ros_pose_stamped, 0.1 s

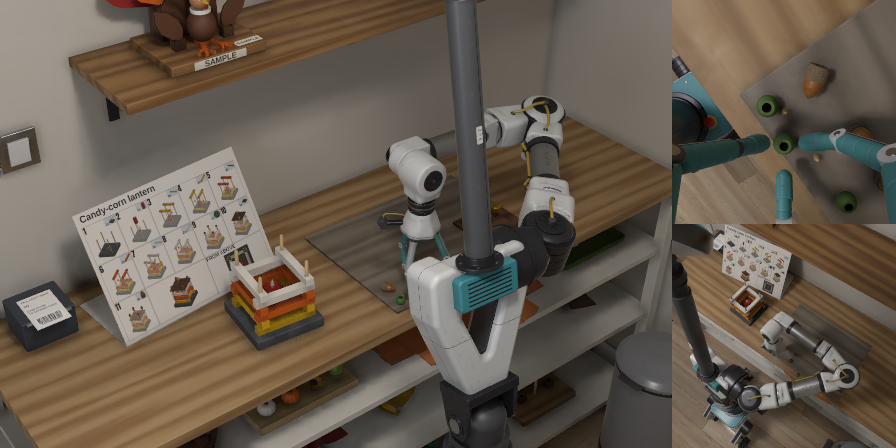R 344 -94 48, -1 0 -100, 50 -87 0, 30, tips 0 -21 200, 19 11 199, -18 11 199. Base. Camera -1100 1053 1482, 69 -45 -57, -54 -84 0
pose: {position: {x: 0.3442, y: -0.0942, z: 0.0476}, orientation: {x: -0.966, y: -0.258, z: 0.003, w: 0.000}}
gripper: {position: 0.0297}
thumb: {thumb_x: 0.0000, thumb_y: -0.0208, thumb_z: 0.1997}
index: {index_x: 0.0187, index_y: 0.0109, index_z: 0.1995}
middle: {middle_x: -0.0184, middle_y: 0.0108, middle_z: 0.1993}
base: {forward: 0.0000, left: 0.0000, turn_left: 0.000}

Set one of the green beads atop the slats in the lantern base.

pose: {position: {x: 0.3449, y: -0.0940, z: 0.0446}, orientation: {x: -0.966, y: -0.258, z: 0.003, w: 0.000}}
gripper: {position: 0.0298}
thumb: {thumb_x: 0.0000, thumb_y: -0.0211, thumb_z: 0.1998}
index: {index_x: 0.0190, index_y: 0.0111, index_z: 0.1996}
middle: {middle_x: -0.0184, middle_y: 0.0112, middle_z: 0.1996}
base: {forward: 0.0001, left: -0.0001, turn_left: 0.000}
